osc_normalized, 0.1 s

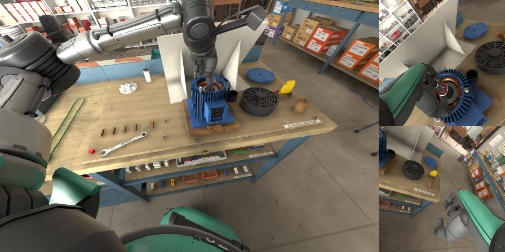R 381 -332 275, 1 1 -100, 99 17 1, 11, tips 18 29 106, 17 66 108, 7 43 74, -10 40 66, -22 39 60. L 514 112 176, 2 -11 -99, -97 -26 1, 25, tips 16 -19 106, 16 -74 108, 6 -44 74, -10 -40 65, -21 -39 59. Base. Head 21 43. Camera 139 30 411, 58 26 -77, 36 -93 -5

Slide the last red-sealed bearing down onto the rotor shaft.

[0.000, 0.000, 0.000, 0.000, 0.000, 0.000, 0.77, 0.000, 0.000, 0.000, 0.000, 0.000, 0.000, 0.000, 0.000, 0.000, 0.000, 0.000, 0.000, 0.000, 0.000, 0.000, 0.000, 0.000, 0.002, 0.000, 0.000, 0.000, 0.50, 0.000, 0.000, 0.000, 0.000, 0.000, 0.000, 0.000, 0.000, 0.000, 0.000, 0.000, 0.000, 0.000, 0.000, 0.000, 0.000, 0.000, 0.000, 0.000, 0.000]
